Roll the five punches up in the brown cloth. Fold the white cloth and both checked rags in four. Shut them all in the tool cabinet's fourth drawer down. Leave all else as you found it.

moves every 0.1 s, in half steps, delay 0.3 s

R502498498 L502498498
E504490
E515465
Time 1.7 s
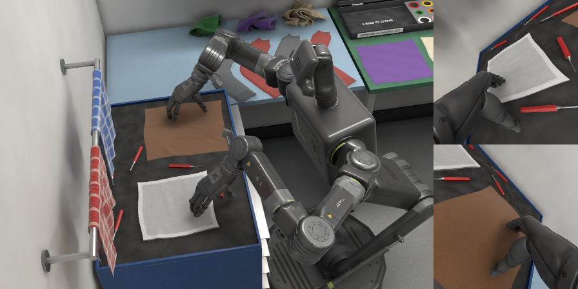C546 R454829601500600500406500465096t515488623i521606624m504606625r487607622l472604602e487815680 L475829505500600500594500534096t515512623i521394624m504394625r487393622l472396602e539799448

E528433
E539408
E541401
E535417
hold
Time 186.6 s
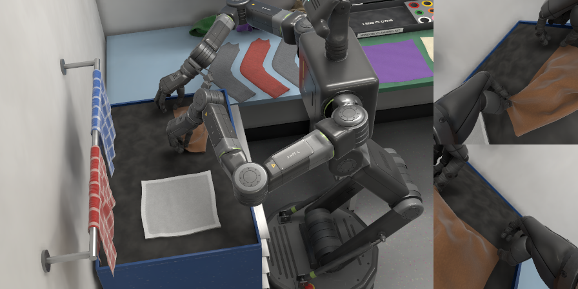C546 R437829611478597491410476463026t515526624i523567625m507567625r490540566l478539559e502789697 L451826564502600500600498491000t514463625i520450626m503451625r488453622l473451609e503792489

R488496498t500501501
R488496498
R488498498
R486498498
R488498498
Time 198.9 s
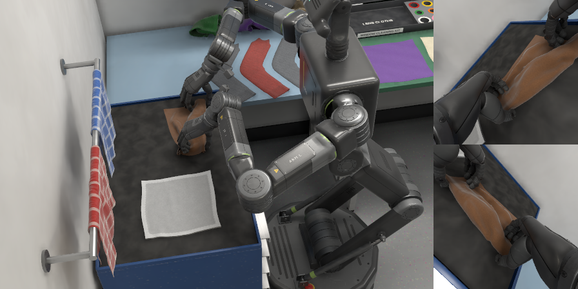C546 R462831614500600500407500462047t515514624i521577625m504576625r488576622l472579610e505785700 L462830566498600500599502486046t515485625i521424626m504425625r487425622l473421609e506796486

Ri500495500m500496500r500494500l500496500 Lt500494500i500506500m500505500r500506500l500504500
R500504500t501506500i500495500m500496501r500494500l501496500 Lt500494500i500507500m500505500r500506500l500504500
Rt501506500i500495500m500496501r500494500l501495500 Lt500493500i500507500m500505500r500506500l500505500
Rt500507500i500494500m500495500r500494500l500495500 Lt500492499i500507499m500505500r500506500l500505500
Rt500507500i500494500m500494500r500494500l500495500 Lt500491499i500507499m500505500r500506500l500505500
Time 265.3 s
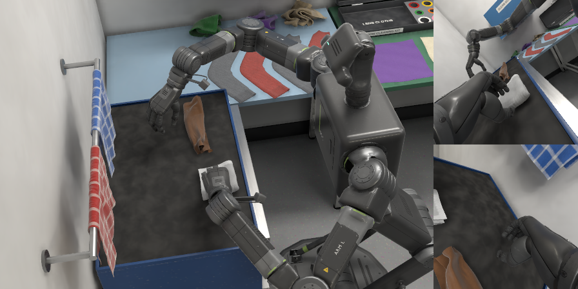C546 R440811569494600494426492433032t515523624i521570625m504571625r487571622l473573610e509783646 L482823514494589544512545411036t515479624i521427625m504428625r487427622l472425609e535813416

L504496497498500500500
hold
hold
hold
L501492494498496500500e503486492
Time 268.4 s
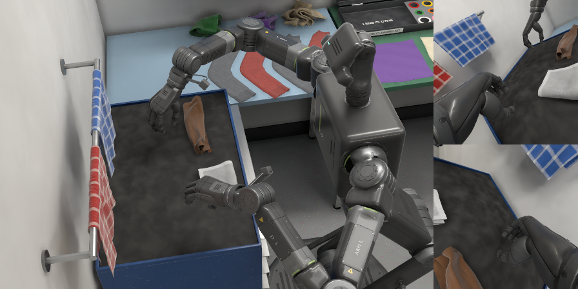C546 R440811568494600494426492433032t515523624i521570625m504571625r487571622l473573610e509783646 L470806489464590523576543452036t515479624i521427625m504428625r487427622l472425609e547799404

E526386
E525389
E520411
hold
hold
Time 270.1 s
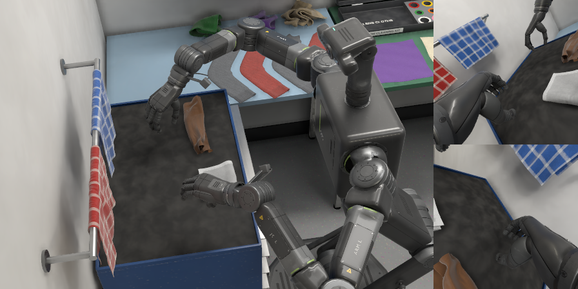C546 R439808567490599491426486435046t515516624i521578625m504578625r487578622l473580610e510783647 L469804490460589523576546454049t515485624i521421625m504421625r487420622l473419610e546799405

R492434471478512527500 L468442503512484524500
R492436469476514527500 L468442503514484523500
R492438471476514527500 L468442502512484522500
R490438470476512527500 L468442502512484524500
R490436470478512527500e484508483 L468442503512484524500
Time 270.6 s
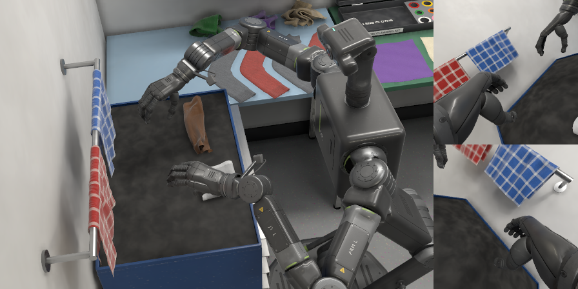C546 R436791559465590474426456450066t515506624i521587625m504587625r487587622l473589609e510783648 L459788490440575526569566471060t515490624i521416625m504416625r487415622l472414610e541801408

R490438470480512528500e481510480 L465444505511486526500
R489438472481512530500 L465444505509486525500
R487442473483512531500 L463444504508486525500
R484440475483512533500 L463442504507486527500
R484440475485512533500 L463444506505488528500
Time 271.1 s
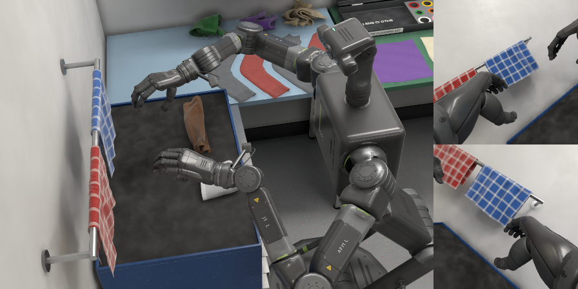C546 R432776551443573463434432468066t515506624i521587625m504587625r487588622l473589609e507785644 L450774491423559525558581487060t515490624i521416625m504416625r487415622l472414610e533805415

R482442476486512534500 L463446506503488528500
R481444478490510535500 L461446506503488528500e468508541
R479446478490510537500 L459446505503488528500
R479448480490510537500 L460448508500490529500
R479448480490510535500e475526447 L460448508498490529500
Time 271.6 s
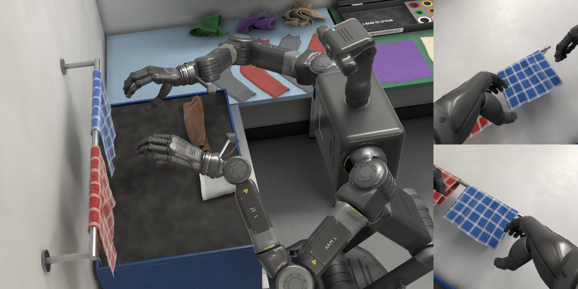C546 R427761545423551461452414484066t515506624i521587625m504587625r487588622l473589609e500791636 L440760492410540518540592496060t515490624i521416625m504416625r487415622l472414610e524809425

R477446479492512535500e477522448 L459448505498490529500
R479446480492512535500 L459446505500488529500
R481454480493510533500 L465452505501490525500
R483460485492508527500 L469460506500492523500
R487468488494506521500 L478468504500494516500
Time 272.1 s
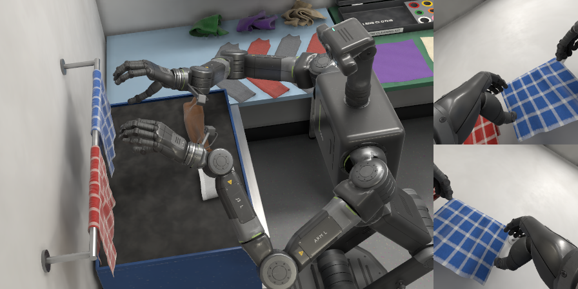C546 R420748540409523465478403494066t515506624i521587625m504587625r487588622l473589609e495797624 L429747493402518510518598499060t515490624i521416625m504416625r487415622l472414610e516811436

R493474490496504515500 L484476504499496512500
R497486495497502510500 L494484500
L500492500501498504500
hold
hold
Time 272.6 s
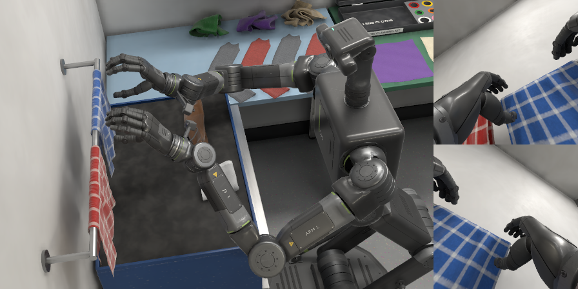C546 R416738537404502471498400500066t515506624i521587625m504587625r487588622l473589609e491802613 L421738494400502503502600500060t515490624i521416625m504416625r487415622l472414610e511812447

hold
hold
hold
R504498501
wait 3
R492498498502502501500 L492498498
R483498495 L483498495
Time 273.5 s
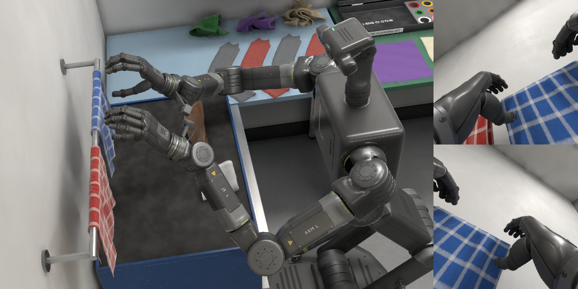C546 R415738537404500471500400501066t515506624i521587625m504587625r487588622l473589609e491803612 L421737494400500502500600500060t515490624i521416625m504416625r487415622l472414610e510812448

R475498493 L474496495
R476496495 L476496495498500499500e493488502
R487496496 L487496496e496490499
Le499494496
hold
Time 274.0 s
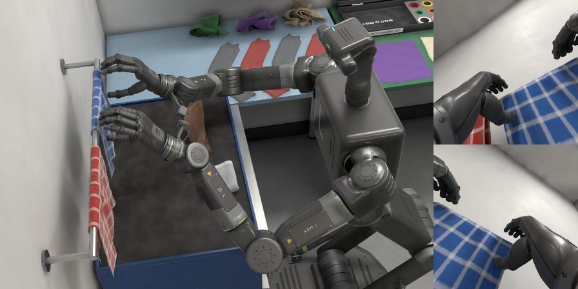C546 R411738536404500472500400500066t515506624i521587625m504587625r487588622l473589609e491803610 L417737493400500503500600500060t515490624i521416625m504416625r487415622l472414610e510812449

hold
R502498501
L502498501
hold
R500496500t500507500i500494500m500494500r500495500l500494500 L500496500t500493500i500505500m500506500r500505500l500505500
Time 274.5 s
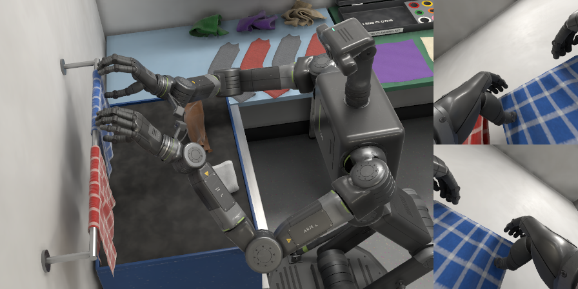C546 R410738536404500472500400500066t515506624i521587625m504587625r487588622l473589609e490802609 L416737493400500503500600499060t515490624i521416625m504416625r487415622l472414610e509810449

R498490499t500513500i500488500m500489500r500489500l500488500 L496492499t500488500i500511500m500511500r500511500l500510500
R494486498t500513500i500488500m500488500r500488500l500488500 L494490498t500488500i500512500m500512500r500512500l500510499
R492486500t500511500i500489500m500489500r500489500l500495500 L492488498502500501500t500498500i500501500m500501500r500506500l500505499
R490488499t500502500i500498500m501500500r500494500l500496500e495486496 L492490498t500494499i500503499m500501499r500505500l500505500
R492488500i500499500m500499500r500498500l500498500 L492490500t500498500i500504500m500503500r500502500l500502500
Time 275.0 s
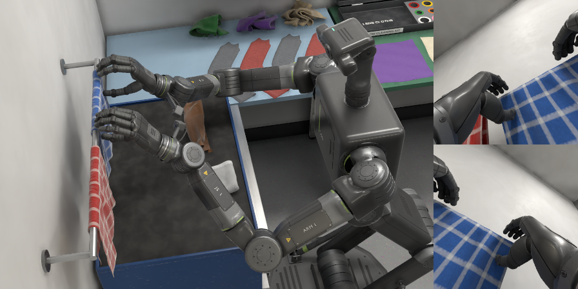C546 R410737536404500472500400500054t515512624i521581625m504581625r487582622l473582609e490802608 L415737493400500502500600499048t515484624i521421626m504421625r487420622l472419610e509810449

R492488498t500502500i500498500m500497500r500499500l500497500 L492490500i500503500m500502500r500504500l500504500
R492490498t501505499m500497500r500496500l500495500 L490490499t500494499i500505500m500504500r500504500l500504500
R490492497t500502500r500499500l500499500 L490492497t500499500i500501500m500501500r500501500l500501500
R488494499t500503500i500499500m500499500r500497500l500497500 L490494497t500495499i500503499m500502499r500503500l501503500
R488494499t500507499i500496499m500498500r500496500l500496500 L488496497t500503501i500499500m501500500r500497500l501497500
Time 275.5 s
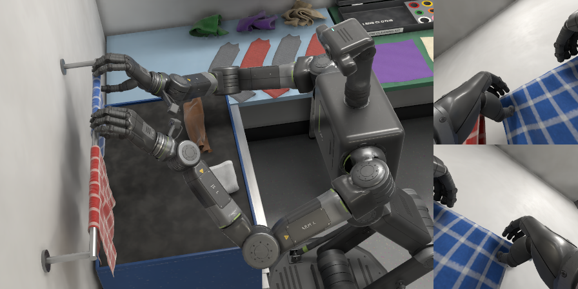C546 R407735535404500472500400500037t515520624i521572625m504573625r487572622l473574609e489799607 L413735493400500503500600500034t515477624i521429625m504428625r487429622l472428609e507808451

R488496499t500502500i500499500m500499500r500498500l500498500 L488496497
R492496498500500500500t500498500i500501500r500503500l500503500 L492496498m500500501l500497500
R496498499 L498496499t500501500
L502498501
hold
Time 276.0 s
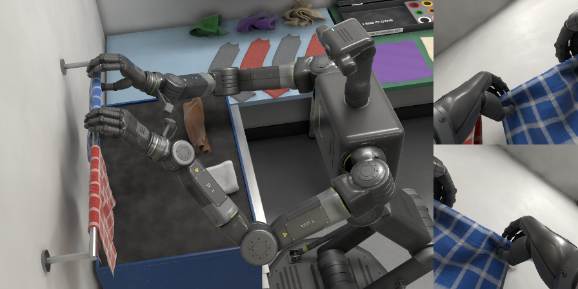C546 R403734535404500472500400500027t515527624i521568625m504570625r487567622l472569609e488798605 L409734492400500502500600500031t515476624i521430625m504430625r487430622l473428609e506807452

hold
hold
hold
hold
hold
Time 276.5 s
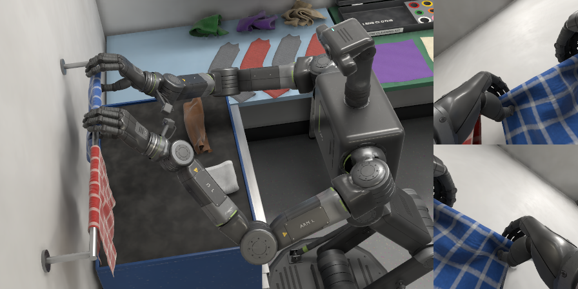C546 R403734535404500472500400500031t515524624i521570625m504570625r487571622l472573609e488798604 L408734492400500503500600500032t515477624i521430625m504430626r487429622l473427609e506807453

hold
hold
hold
hold
hold
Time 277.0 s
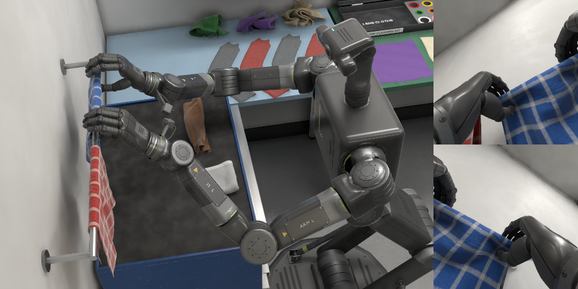C546 R403734535404500472500400500031t515524624i521570625m504570625r487571622l472573609e488798604 L408734492400500503500600500032t515477624i521430625m504430626r487429622l473427609e506807453

hold
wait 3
Rt500504500i500496500m500495500r500494500l500495500 Lt500495500i500504500m500506500r500506500l500505500
hold
Rt500504500i500496500m500495500r500494500l500495500 Lt500495500i500504500m500506500r500506500l500505500
Rt500503500i500496500m500495500r500494500l500495500 Lt500496500i500504500m500506500r500506499l500505500
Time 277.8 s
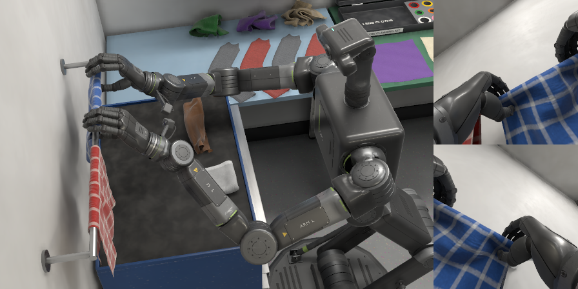C546 R403734535404500472500400500031t515524624i521570625m504570625r487571622l472573609e488798604 L408734492400500503500600500032t515477624i521430625m504430626r487429622l473427609e506807453

Rt500503500i500496500m500495500r500494500l500495500 Lt500496500i500504500m500506500r500506500l500505500
Rt500503500i500496500m500495500r500494499l500495500 Lt500496500i500504500m500506499r500506500l500505500
Rt500504500i500496500m500495500r500494499l500495500 Lt500495500i500505500m500506499r500505500l500505500
Rt500504500i500496500m500495500r500494500l500495500 Lt500495500i500505500m500505500r500506500l500505500
Rt500504500i500496500m500495500r500495500l501494500 Lt500495500i500505500m500505500r500506500l500505500
